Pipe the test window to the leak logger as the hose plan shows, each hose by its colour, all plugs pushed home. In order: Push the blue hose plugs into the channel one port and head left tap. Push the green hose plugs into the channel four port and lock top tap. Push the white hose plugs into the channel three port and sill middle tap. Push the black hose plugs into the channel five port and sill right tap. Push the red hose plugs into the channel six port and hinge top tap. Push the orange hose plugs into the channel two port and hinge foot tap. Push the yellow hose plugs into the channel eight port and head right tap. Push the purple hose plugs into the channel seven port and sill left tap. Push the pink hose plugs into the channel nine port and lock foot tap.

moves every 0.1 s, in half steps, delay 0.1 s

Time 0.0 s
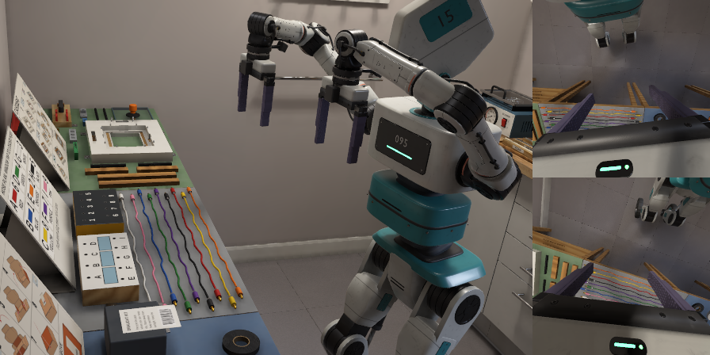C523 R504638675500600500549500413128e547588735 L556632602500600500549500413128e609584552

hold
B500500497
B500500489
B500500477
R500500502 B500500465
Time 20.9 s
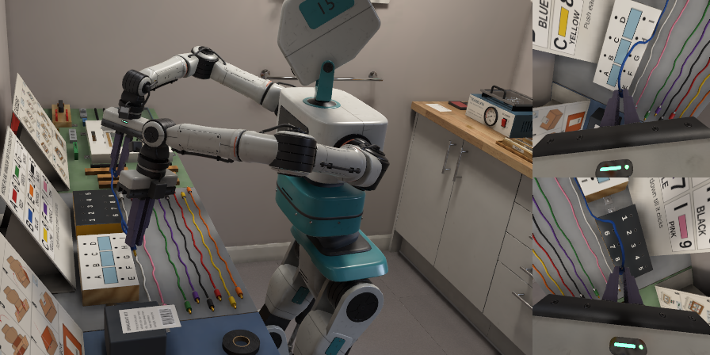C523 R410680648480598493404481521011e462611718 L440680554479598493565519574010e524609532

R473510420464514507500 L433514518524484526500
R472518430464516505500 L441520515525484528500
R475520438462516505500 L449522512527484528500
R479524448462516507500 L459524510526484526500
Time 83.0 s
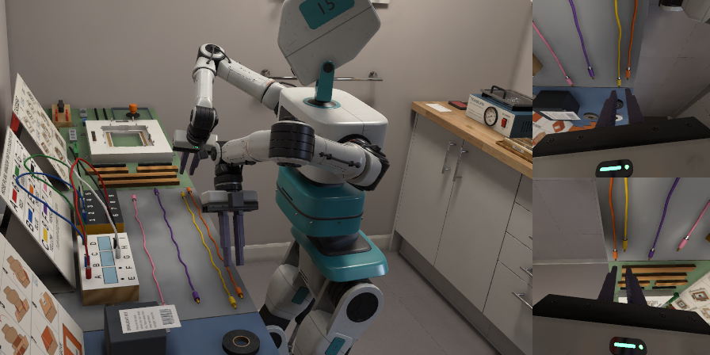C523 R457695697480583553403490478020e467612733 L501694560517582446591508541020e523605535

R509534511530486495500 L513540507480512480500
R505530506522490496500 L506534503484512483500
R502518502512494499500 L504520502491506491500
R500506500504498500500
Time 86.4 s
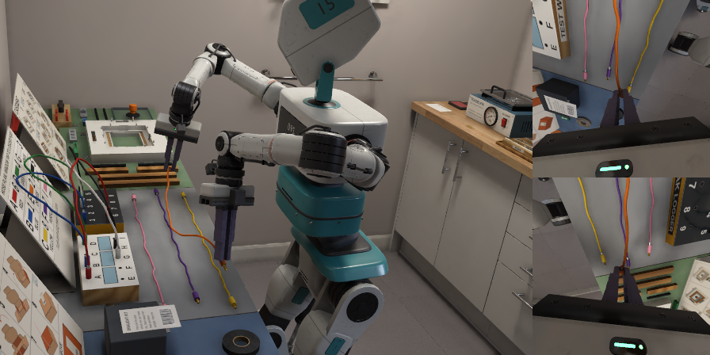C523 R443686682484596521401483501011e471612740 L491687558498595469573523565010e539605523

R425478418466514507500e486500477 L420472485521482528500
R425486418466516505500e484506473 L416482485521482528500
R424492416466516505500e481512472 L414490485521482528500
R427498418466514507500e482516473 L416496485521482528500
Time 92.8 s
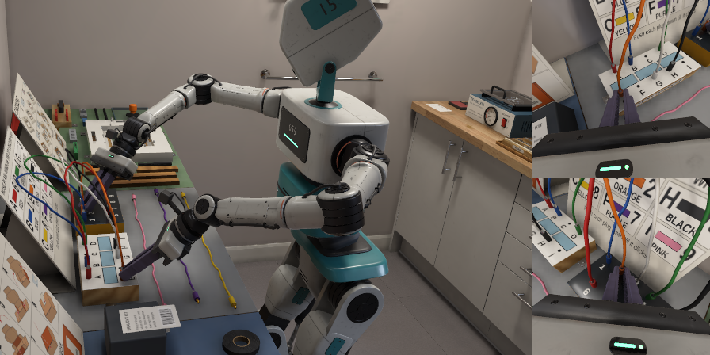C523 R394699627459570442418500557011e461634727 L438699550429570505507500600011e548629513

R500502500502500498500 L500500500502500498500
R500498500500500500500 L500496500
hold
R500496500
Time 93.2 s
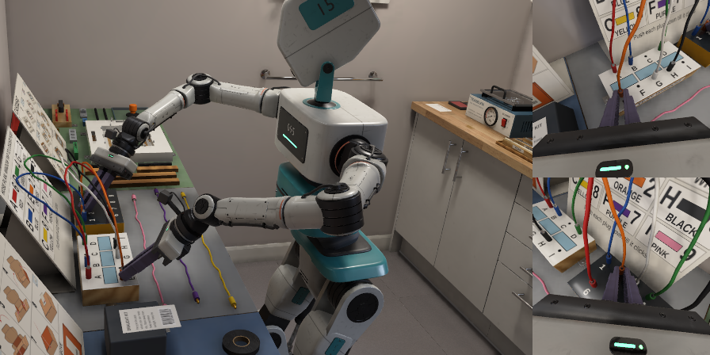C523 R394699627460571442418500557011e461634727 L437699550430571505507500600011e549629513

hold
hold
R502524504504500496500
R505548506509500493500
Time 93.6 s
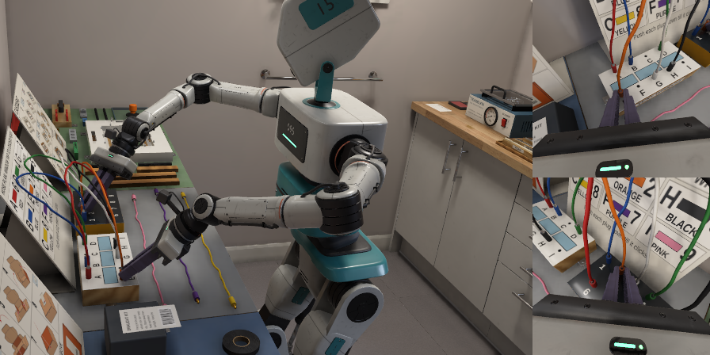C523 R394699627460571442418500557011e461634727 L437699550430571505507499600011e548628513

R507564509511500491500 L500496500500500502500
R507578511513500489500
R507582513515500489500
R509584513
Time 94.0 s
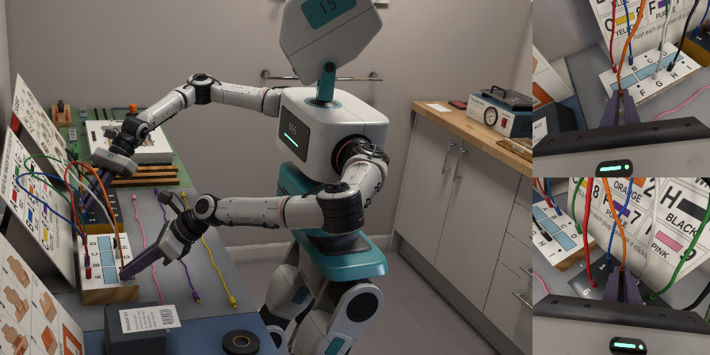C523 R394699627460571442418500557011e461635727 L438699550429570505507500600011e548629513

hold
hold
R505558508511500491500
R503534506505500494500e497500494
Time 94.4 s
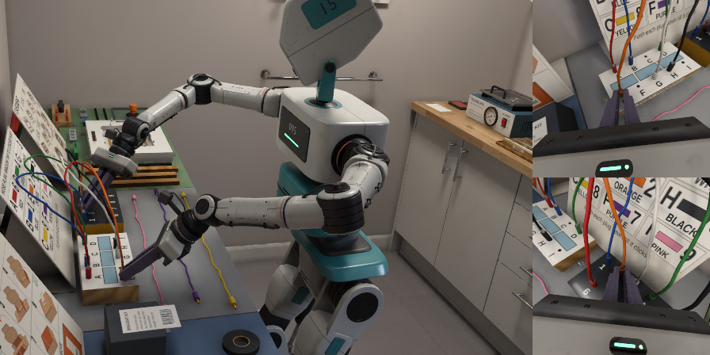C523 R394699627460571442418499557011e461635727 L438699550429570505507500600011e548629513

R502518502504500496500
R502508500502502498500
R500502500
R500498500500500500500
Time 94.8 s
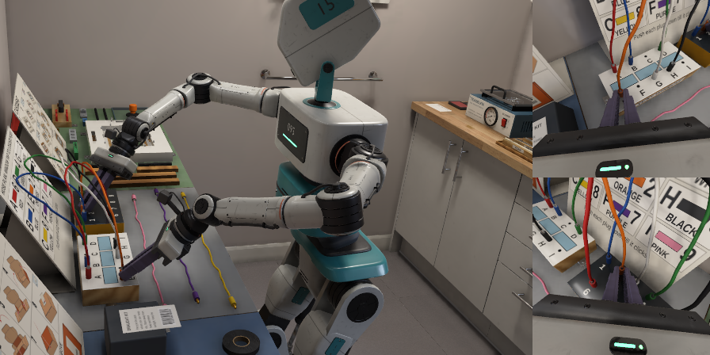C523 R394699627460571442418500557011e461634727 L437699550430571505507499600011e548629513

hold
hold
R500498500498500500510 L500496500498500502510
R500498500498500500509 L500496500498500502509
hold
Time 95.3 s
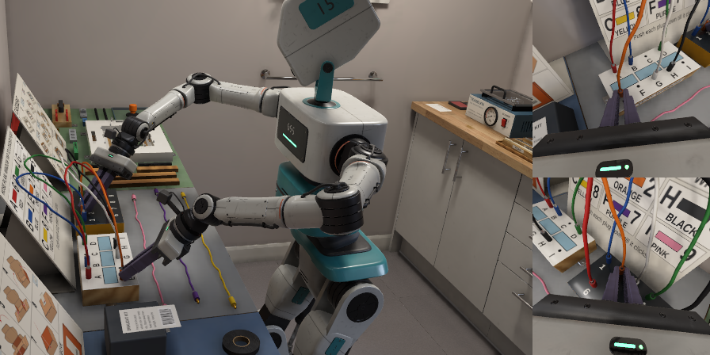C523 R394699627460571442418500557011e461634727 L437699550430571505507500600011e548628513

hold
L504502500
hold
R504498504502500500500 L506502499
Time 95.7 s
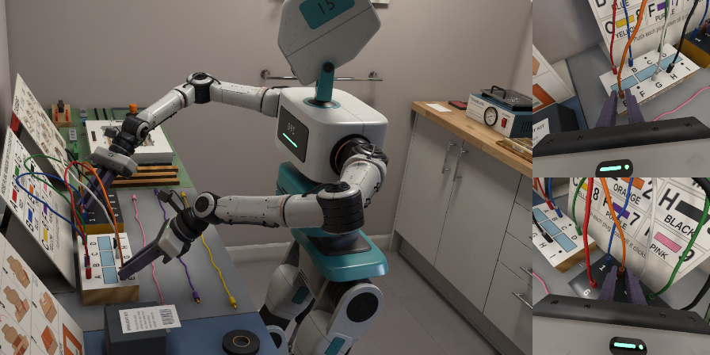C523 R394698627460571441418500557020e461634727 L437698550429570505507500600020e549628513

R509486511 L512492501500500498500
R514478519510496499500 L516484501495504490500
R516474523522490496500 L518482498486512481500
R516470525530486495500 L522480498480518476500
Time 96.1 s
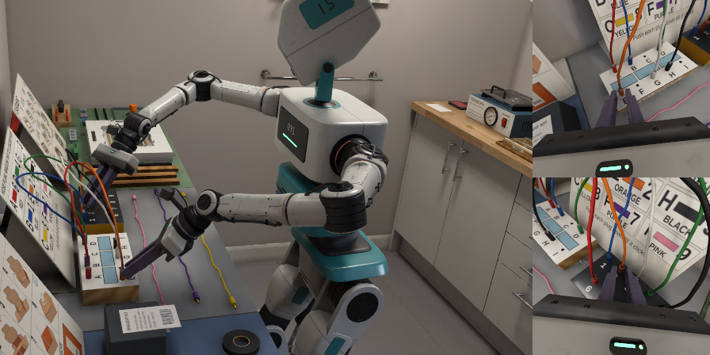C523 R396696629461573444417499556020e462632729 L440696550431573505508501600020e550627513

R518466527534484495500 L526478500479520472500
R525462532534484495500 L530474499479520472500
R529460538534486495500 L536472499479520472500
R536458545534486495500 L542472498479518472500
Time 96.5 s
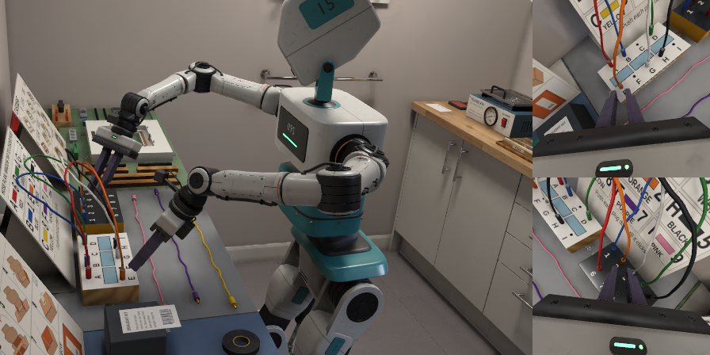C523 R400688635469585458411489545020e462623726 L445691549447585501524513596020e546619515

R543456550534484493500 L550472500478518474500
R549460556534484493500 L556474501478520474500e495466512
R558466563534486495500 L564478500479518472500e495464514
R564476569536486495500e517462515 L568484500479518472500
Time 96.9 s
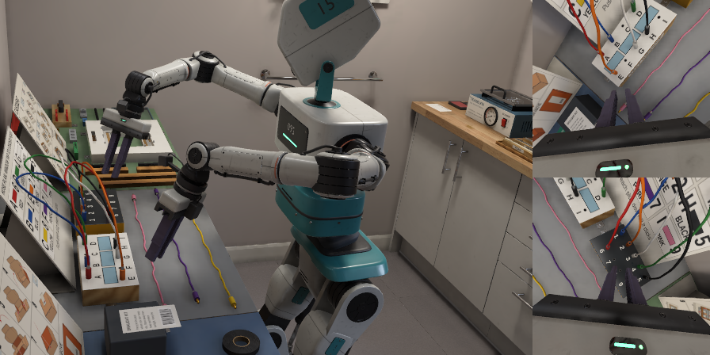C523 R409679646476595478406483530020e463615726 L456685549465593493541522589020e545611518

R571486572536486493500e518470519 L572490500480518474500
R575498574534486493500e518478523 L576498499479518472500
R577510574534486495500e516486523 L576506501479518472500
R576520570534484495500e512492517 L575510504477520472500
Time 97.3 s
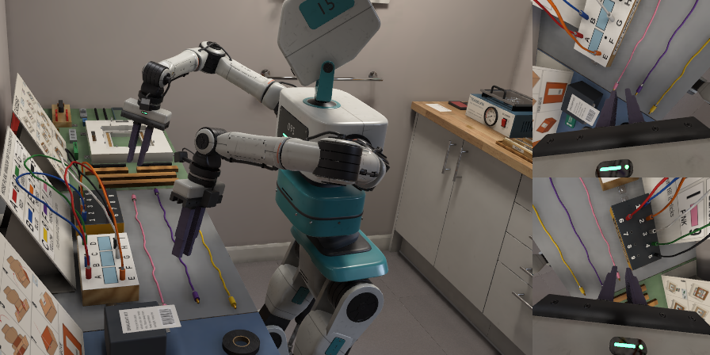C523 R424675662480598501403481515020e467608730 L472683549483597482558524578020e545606520

R572528564534486493500e507494509 L572516502477518472500
R567536560534486493500e502496500 L564522502479518472500
R563540555534486493500 L558528503479518472500
R556544547534486493500 L552532501479518472500
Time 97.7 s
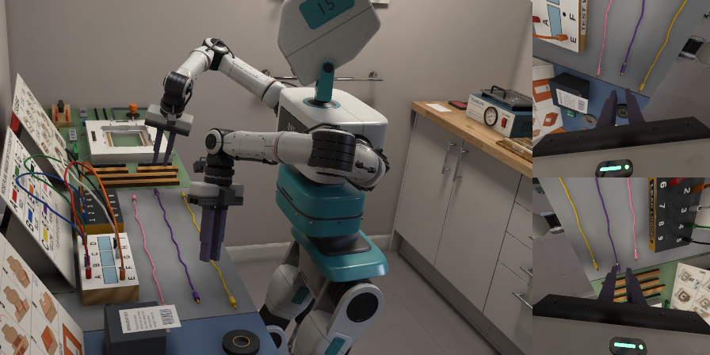C523 R440681676482596523402482499020e469607733 L488686550500594467573523564020e541603523

R547546538534486493500 L542534500480518474500
R539546531534484495500 L534534501480518474500
R530544525534484495500 L526534502480520474500
R524542518534486493500 L518532502479520472500
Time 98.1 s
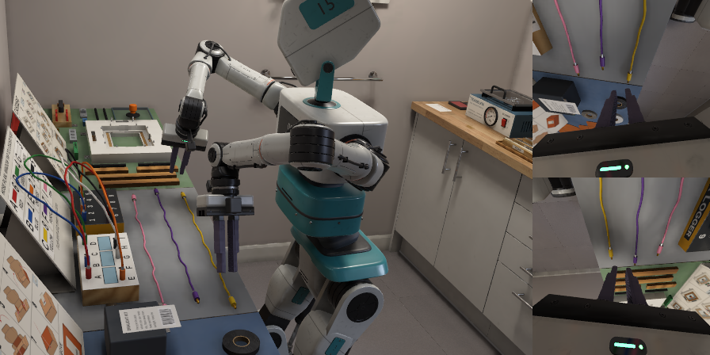C523 R451690685482587545402488484020e466608727 L497693550513587452585515550020e531604529

R517540513534486495500 L510532501479518472500
R511536509530488495500 L506528501482516475500
R506534503522490496500 L504526502486514483500
R504526502514492497500 L502518500491508489500
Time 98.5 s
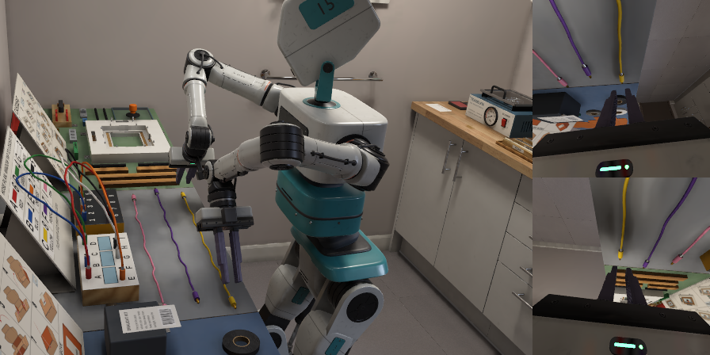C523 R455699689479575563404497472020e460613711 L500700551522574437593503536020e517609539

L502508500
R500502500500500500500
hold
hold
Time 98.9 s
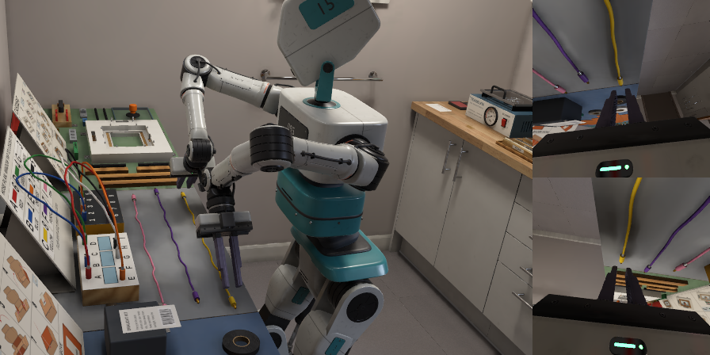C523 R455702689478571567405500468020e459616707 L501702551523570433595500532020e514611542

R500518500 L502520498502502500500
R502536502 L504540496
R502542502e495520486 L502544498e487524507
R500538500 L500538500e489518507
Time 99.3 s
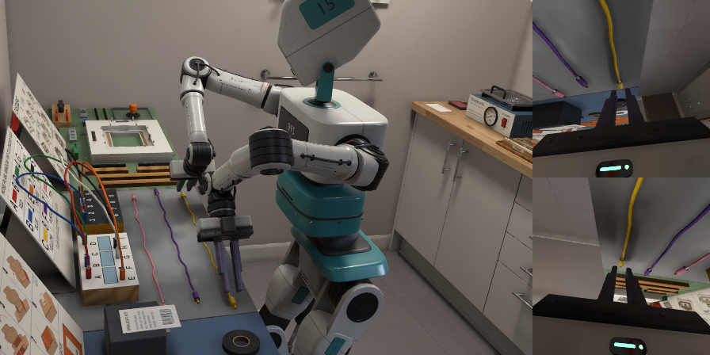C523 R456706689478571567405500469020e458618706 L501706550522571433595500531020e513614542

R500522500 L500522500e494512503
L500508500500500502500e498500502
hold
R500502500500500500480 L500504500500500500480
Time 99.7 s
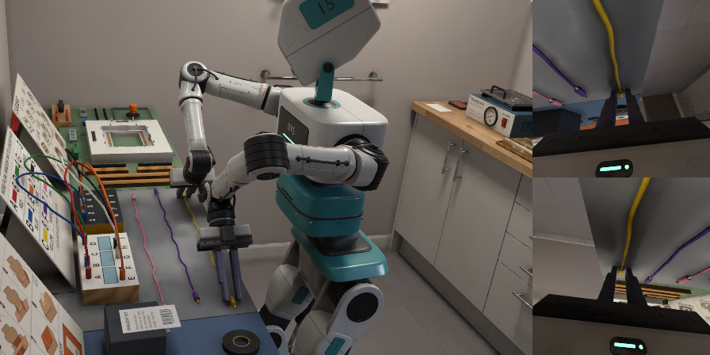C523 R455711689478571567405500469020e458620704 L501711550522571433595500531020e511616543

hold
hold
hold
hold
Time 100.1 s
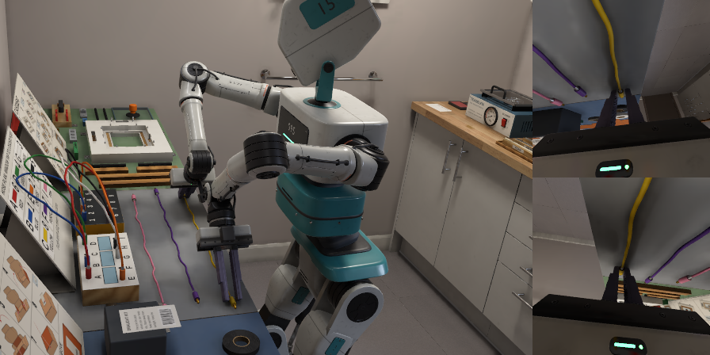C523 R456711689478571567405500469011e458621704 L501711550522570433595500531020e511616543

hold
hold
hold
R498490500492504501500 L496488498506498505500
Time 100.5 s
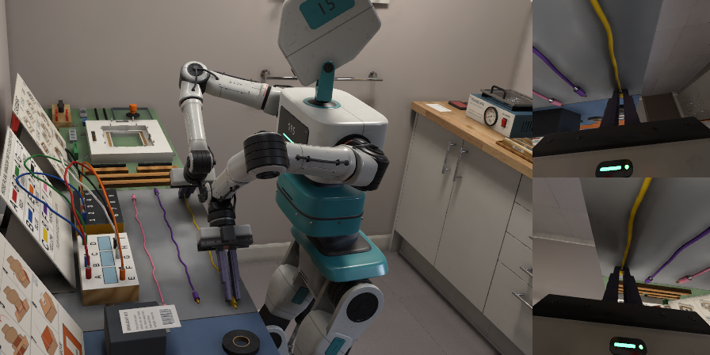C523 R456711689478571567405500469010e458621704 L502711550522570433595500532010e511616543

R498478498484506503500 L494472499513496511500
R498466498476510504500 L492458501519492516500
R496462496470514505500 L486454503524488520500
R490458495466516505500 L476452504526486522500
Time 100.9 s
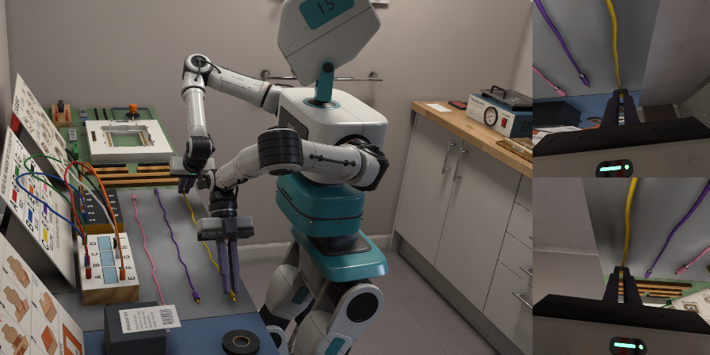C523 R455706689480579558403494475010e459616712 L500705550518580442593505536010e518611537

R485456491464516505500 L466450507526486522500
R481450486464516505500 L455448510526486522500
R472448480466516505500 L441448513526486524500
R462448473466516505500 L425452515526486524500
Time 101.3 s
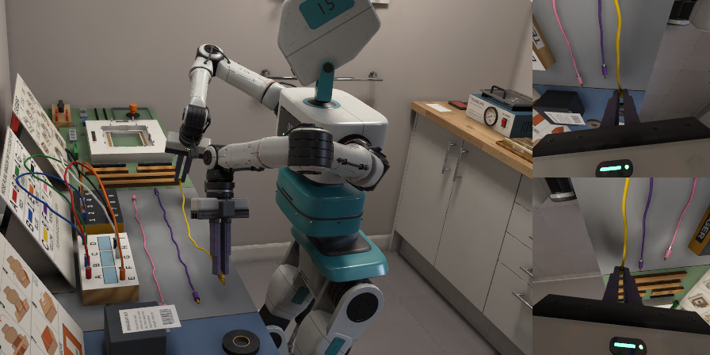C523 R452695686482591537402485490010e466612731 L491693552508592461587512548010e532605527

R453450468466516505500 L413456520526486524500
R444454459466516505500 L404462522526486524500
R438460453464516505500e511498515 L396468523526486524500e487502507
R433470448464516505500e505500508 L390476526526486524500
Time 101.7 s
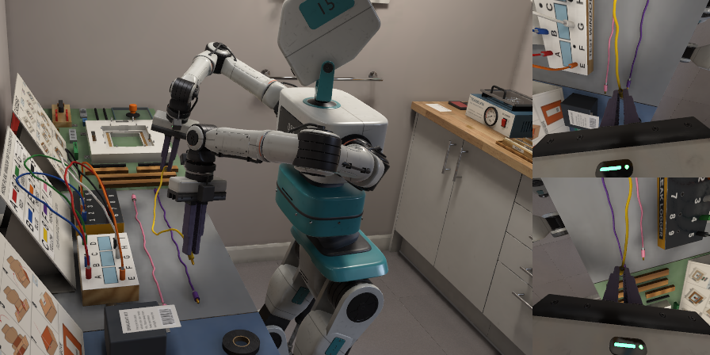C523 R441685678483597514402482507010e472611740 L472684557495598481578516560010e535605525

R429480446464516507500e498508502 L386482526526488524500
R429490444464516507500e496512500 L386492528526488526500
R431498444464516507500 L388498528526486526500
R435504445464514507500 L394504527526486526500
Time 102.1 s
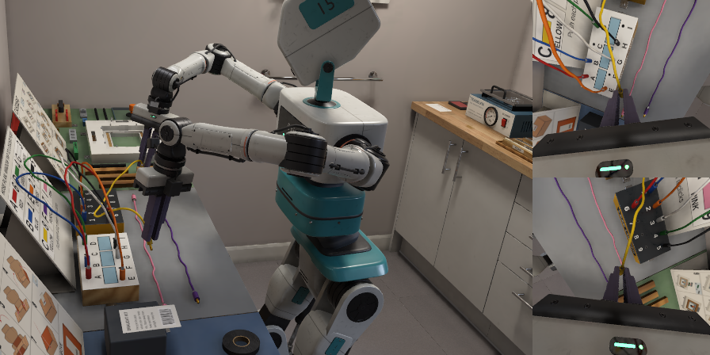C523 R425681666479597490405482524010e472612741 L447681562478598499569516571010e529608528

R439512449464514507500 L402510527526486526500
R448520454464516507500 L412518524526486524500
R454522460464516507500 L422522523526486524500
R463526465462516505500 L433526520526486526500
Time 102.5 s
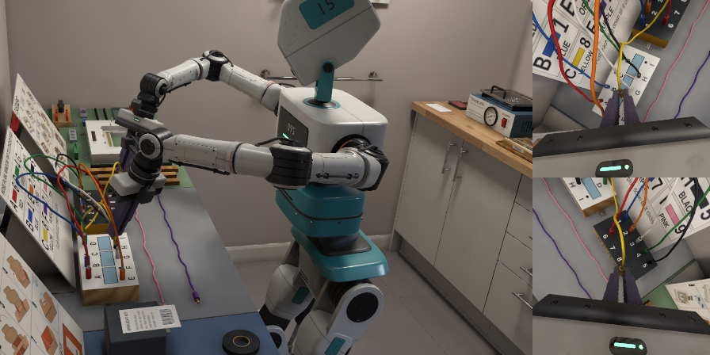C523 R413684655472591468409486539010e470618741 L426683568461591515558512581010e523615530

R471526470462516505500 L443526519526486526500
R478526476464516507500 L455526516528486526500
R482524479466516507500 L463526513526488524500
R486522481472512504500 L471528511520490518500
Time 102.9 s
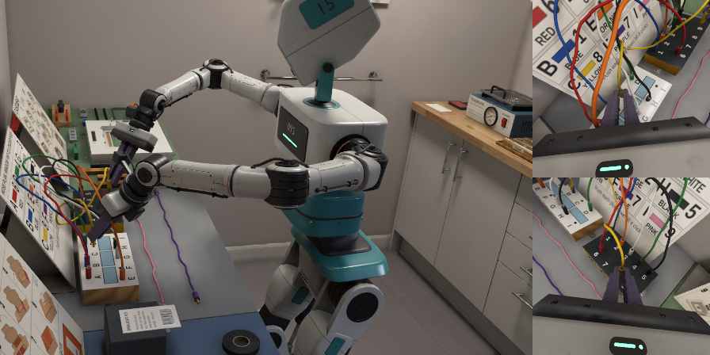C523 R406689649464578449415495553010e471626745 L414688571443578527547504588010e523625528

R491520485482508502500 L477526510513492513500
R495512492492504501500 L489516507
R498504498 L496506502502500502500
hold
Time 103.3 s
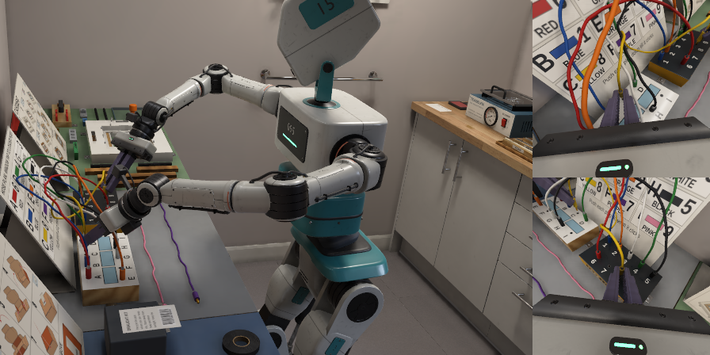C523 R405693647460571442418500557010e472630747 L410693573436570530543501590010e523631527

hold
hold
hold
hold
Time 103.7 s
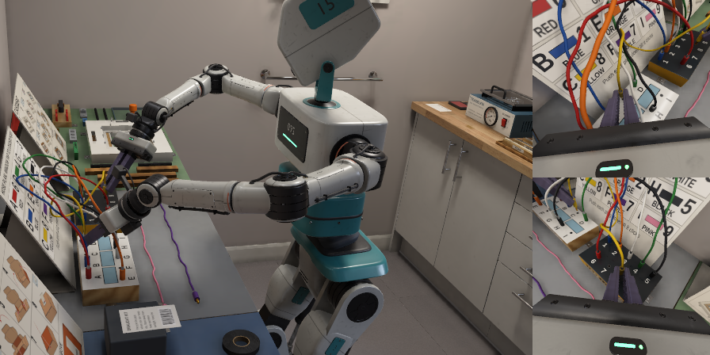C523 R405693647460571442418500557010e472630747 L410693573436570531543500590010e523631527

hold
R500504500498500500500 L502504502
R500508500 L502508502
R500516500 L500514500500500498500
R498520500500498502500e498500496 L500518500e492502505
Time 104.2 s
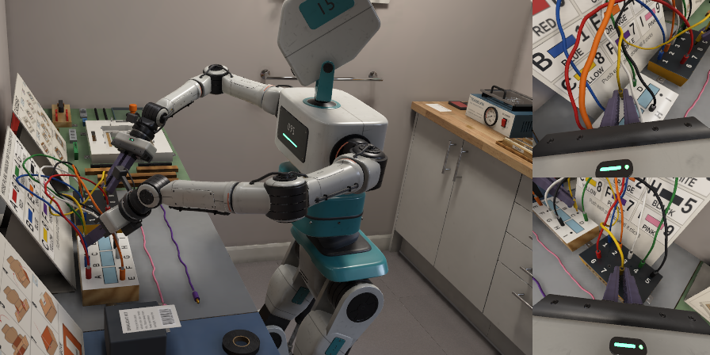C523 R405693647460571442418500557010e472630747 L410693573436570531543500590010e523632527

R500524500502498500500 L502524500500500498500e494500505
R502526502504500498500 L504528498498500496500e494506505
R502532504 L504532500
R502534504506500495500 L506536497497500492500
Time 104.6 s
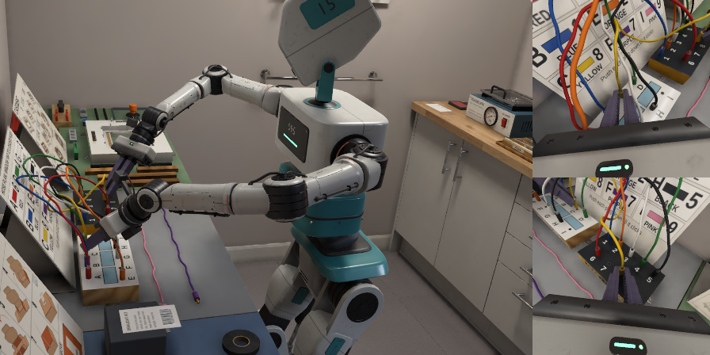C523 R405697646460570442418500557011e472631747 L410696573436570530543501590010e522632528

R502528504 L506530497
hold
hold
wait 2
R503542506507500493500 L506544497497500490500
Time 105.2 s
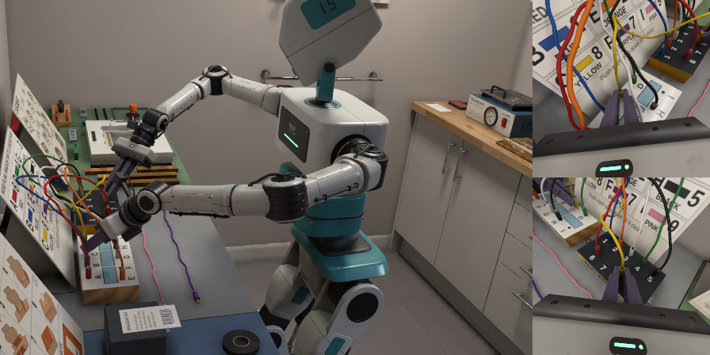C523 R405698646459570442418499557011e471631746 L410697573436571530543501590010e522633528

R503556508509500491500 L508558497497500488500
R505566510511502489500 L510570495495500484500
R505572510513502489500 L512580495494500480500
R507572509513500487500 L512580495
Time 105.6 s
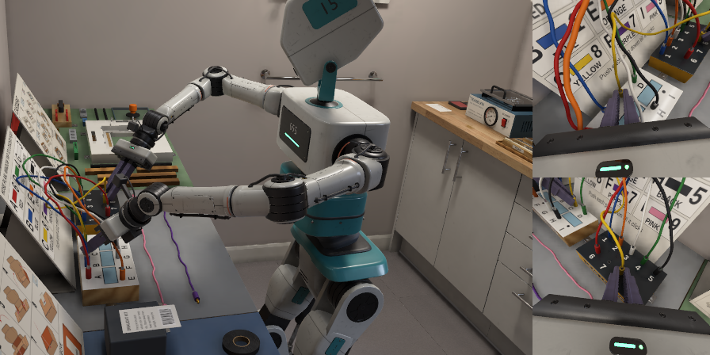C523 R405699646459570442418499557011e471632746 L410699573436571530543501590010e521634529

R507574511 L512578495
R507574511515500485500 L512578495494502480500
hold
hold
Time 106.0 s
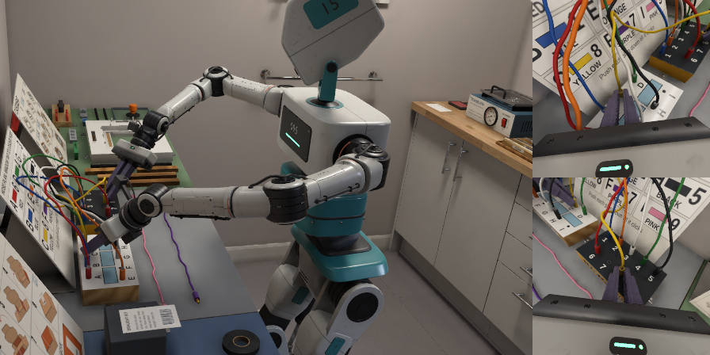C523 R405699647459570441418499557011e471632746 L410699573436570530543501590010e521634529

R505552508511500489500 L510554497495500486500
R502532504507500491500 L506532497497500490500
R502518502505500494500 L504518500499500492500
R500508502504502496500 L502508500500500496500
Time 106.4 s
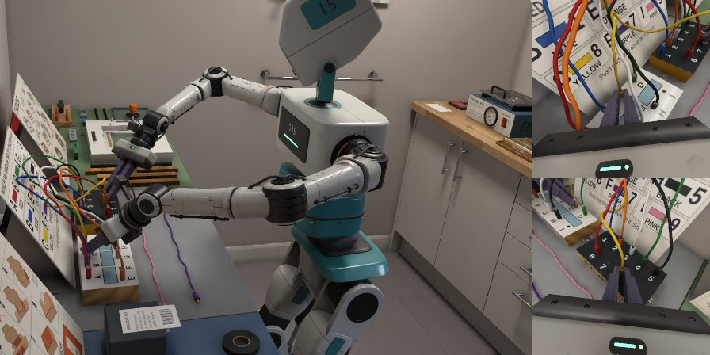C523 R405699647459570441417499556011e472633747 L410699573436570530543501590010e522634528

R500502500502502498500 L502502500
R500498500 L500496500500500498500
R500498500500500498500
hold
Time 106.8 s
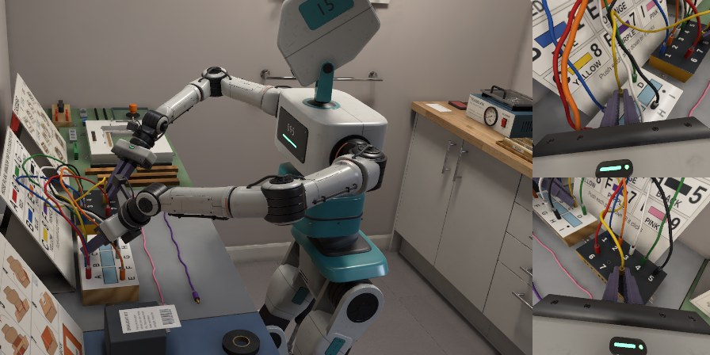C523 R405699647459570442418500557011e472632747 L410699573437571530543500590010e522633528

hold
R500498500500500500510 L500496500502500502510
R500498500500500500509
hold
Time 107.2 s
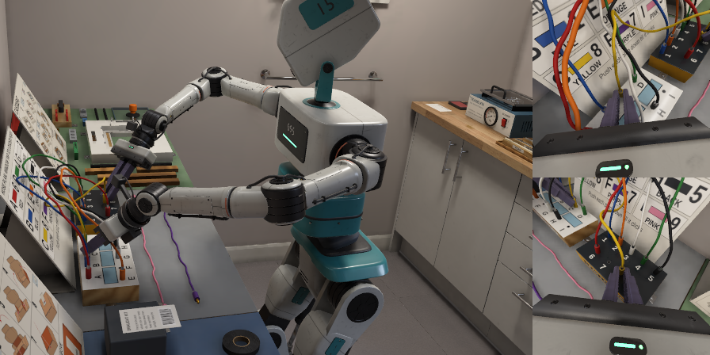C523 R405699647460571442418500557011e472632747 L410699573437571530543500590010e522633528

hold
hold
hold
R500502500 L502504500
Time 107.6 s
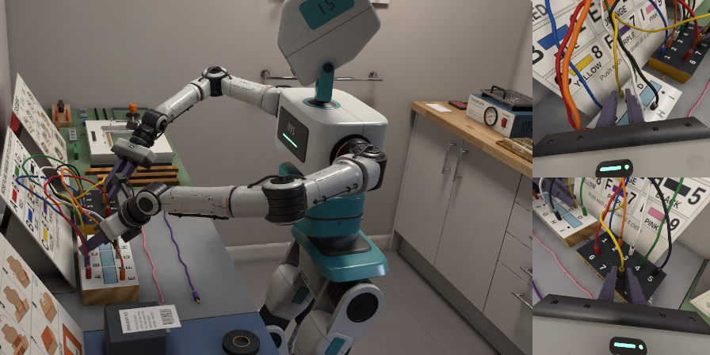C523 R404698647460570441418500557020e472632747 L410698573436570531543500590020e522633528

R505494506504498500500 L510494497498502496500
R509486511508496499500 L517484492494504495500
R511482513518492498500e497474494 L523476490485508487500
R511482515530488495500 L525474488476512480500
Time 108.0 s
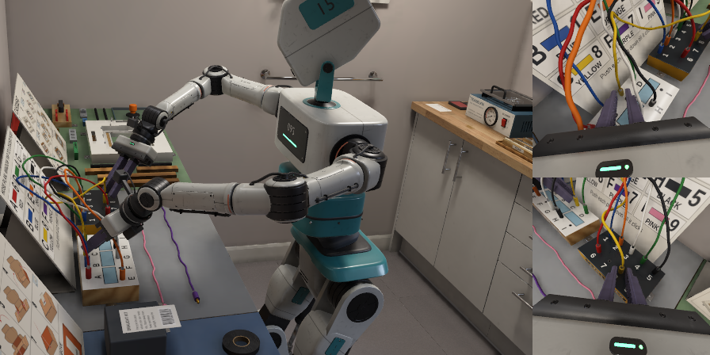C523 R406697648461573444416498555020e472631747 L413696572439574529545502589020e523632527

R512478519536484495500 L527468488474514476500
R516476523536484495500 L533466485474514476500
R518470527536484495500 L541460484474514476500
R523468532536484495500 L548456480472514476500
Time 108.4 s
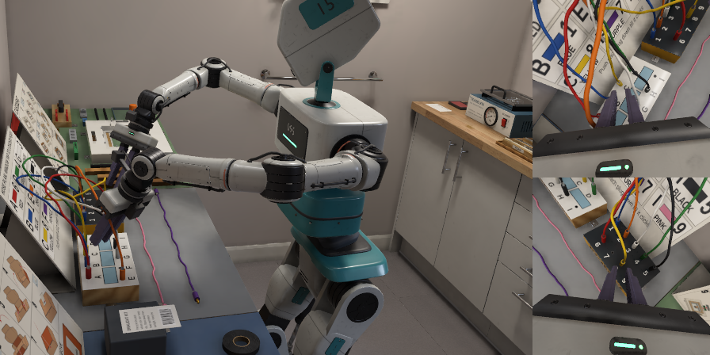C523 R409691653469587461410488543020e470624743 L420688569455587519555510583020e520623531

R525470538536484495500 L556454477472514476500
R530472544536484493500 L564456474474514476500e505448514
R532476549536484493500 L576462473474512476500
R537482555536486495500 L584470473474512476500
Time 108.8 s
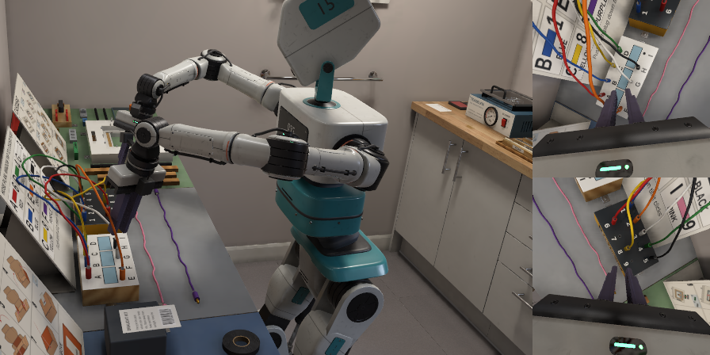C523 R415684661477596482405482527020e469617738 L433678564473596504566516574020e521612534

R539490559538486495500 L592484472474514474500
R539498561538484495500 L596498474474514474500
R537510561536484495500e504482496 L594516476472514476500
R535518559536484493500 L590528478472514476500
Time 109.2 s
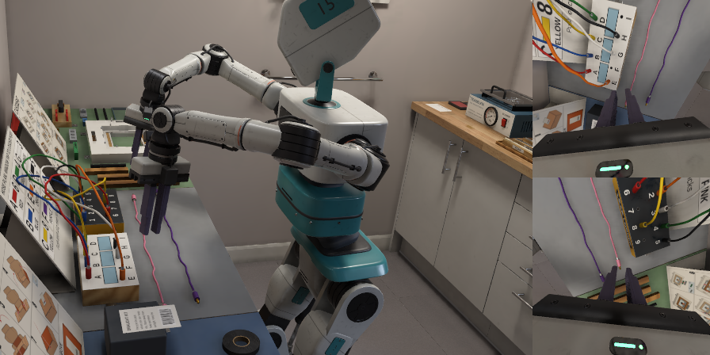C523 R423683675481598507403480510020e469612737 L453675558490598486576517563020e526605533

R533524553536484493500 L583540483474512474500
R530530546536484495500 L571546486474512474500
R525536538536484495500 L559550489474514476500
R519540530536486495500 L549552492474514476500e466506529
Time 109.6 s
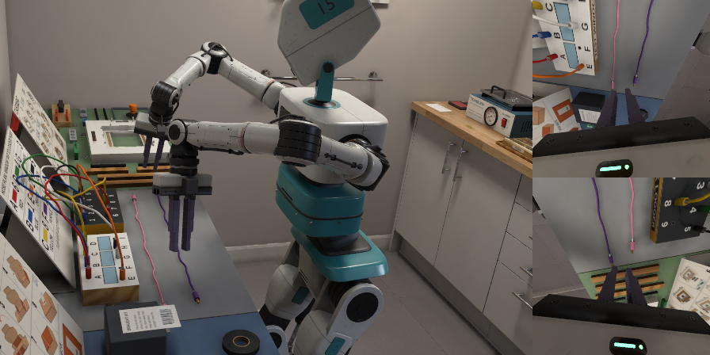C523 R430689686482594530402484493020e469610735 L470684554505594466585514551020e526603533

R514540523536486495500 L540552495474512476500
R509536515536484495500 L530548495474512476500
R507532509536484493500 L520544498474514476500
R505530506534484495500 L512540499474514476500
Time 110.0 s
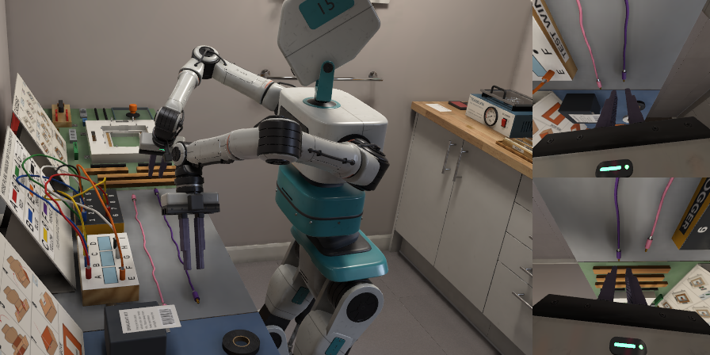C523 R433697690481583553403492478020e464612724 L478695553517583447591508540020e517606540

R502528504530486495500 L506536499478512480500
R502524500522490496500 L504530502483508485500
R502514500512494499500 L502518502491506491500
hold
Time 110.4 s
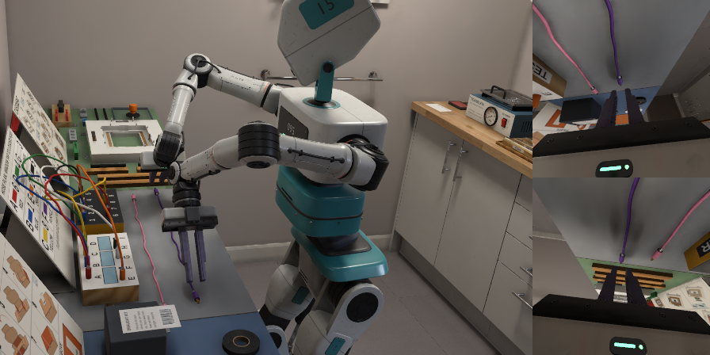C523 R434702691478572566405500468020e459616711 L479702553523571433595500532020e508613551

R500498500500500500500
L500500500500500502500
hold
hold
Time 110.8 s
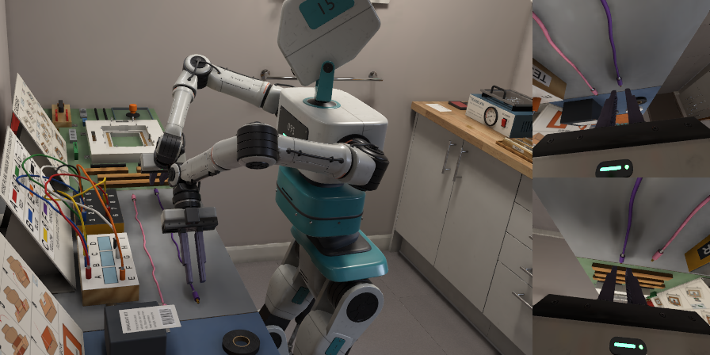C523 R434702691478571567405500468020e459616710 L479703553522571433595500531020e507614552

R502520502500502500500 L500518498
R502538504 L500536496
R500544502 L500544496
R500538500 L500538500
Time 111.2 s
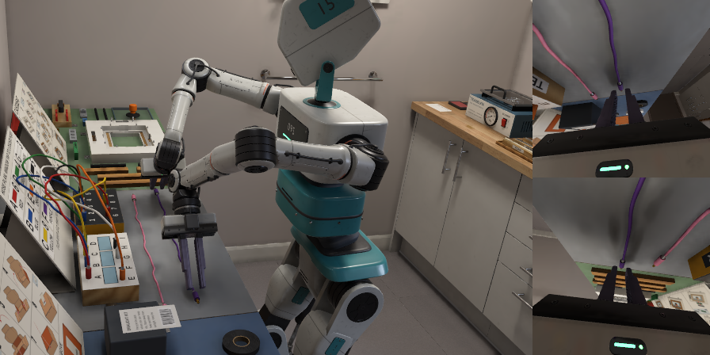C523 R434708691478571567405500469020e458619709 L479708553522571433595500532020e506616552

R502522500 L500522500
hold
hold
R500504500500500500480 L500502500500500500480
hold
